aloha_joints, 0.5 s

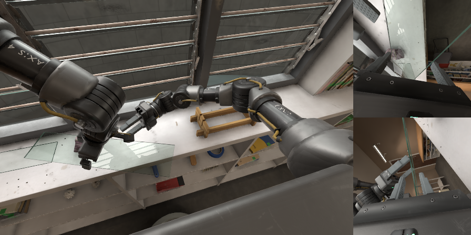R joints 70 18 -97 78 -13 54 -33, 468 80 154, -47 88 -6, 2 -6 -100, 37. L joints 119 -1 -125 131 -72 4 -81, 416 181 159, 21 40 -89, -92 40 -4, 106. Torso joints 923. Base. Camera 124 -20 613, 61 -17 -78, -27 -96 0
[2.082, -0.022, -2.189, 2.281, -1.251, 0.069, -1.415, 0.96, 1.221, 0.318, -1.691, 1.365, -0.233, 0.947, -0.575, 0.34, 0.923, 0.000, 0.000, 0.000]

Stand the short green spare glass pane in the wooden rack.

[2.086, -0.023, -2.186, 2.285, -1.252, 0.073, -1.411, 0.87, 1.202, 0.276, -1.684, 1.390, -0.229, 0.876, -0.572, 0.34, 0.923, 0.000, 0.000, 0.000]
